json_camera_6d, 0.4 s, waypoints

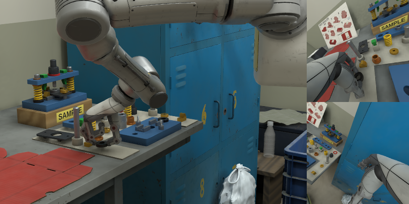R 210 -289 1754, 8 99 10, -84 1 54, 104, tips 9 -10 133, 25 112 135, 7 113 135, -11 113 131. L -140 115 1384, 0 94 33, 100 4 -9, 15, tips 16 -28 122, 18 -72 124, 7 -48 69, -11 -45 61. Camera 466, -1 -97 -25
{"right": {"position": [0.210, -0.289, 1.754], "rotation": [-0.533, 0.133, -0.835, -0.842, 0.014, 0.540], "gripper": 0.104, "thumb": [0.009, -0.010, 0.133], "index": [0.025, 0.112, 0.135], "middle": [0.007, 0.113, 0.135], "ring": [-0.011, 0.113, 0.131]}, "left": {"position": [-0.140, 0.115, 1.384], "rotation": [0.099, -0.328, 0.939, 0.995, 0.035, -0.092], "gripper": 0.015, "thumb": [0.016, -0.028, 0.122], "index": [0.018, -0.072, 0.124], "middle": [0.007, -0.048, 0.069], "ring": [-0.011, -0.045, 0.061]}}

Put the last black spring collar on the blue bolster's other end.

{"right": {"position": [0.210, -0.289, 1.754], "rotation": [-0.533, 0.133, -0.836, -0.842, 0.014, 0.539], "gripper": 0.104, "thumb": [0.009, -0.010, 0.133], "index": [0.025, 0.112, 0.135], "middle": [0.007, 0.113, 0.135], "ring": [-0.011, 0.113, 0.131]}, "left": {"position": [-0.139, 0.115, 1.383], "rotation": [0.099, -0.328, 0.939, 0.995, 0.035, -0.092], "gripper": 0.001, "thumb": [0.016, -0.037, 0.120], "index": [0.019, -0.063, 0.121], "middle": [0.007, -0.048, 0.068], "ring": [-0.011, -0.045, 0.061]}}
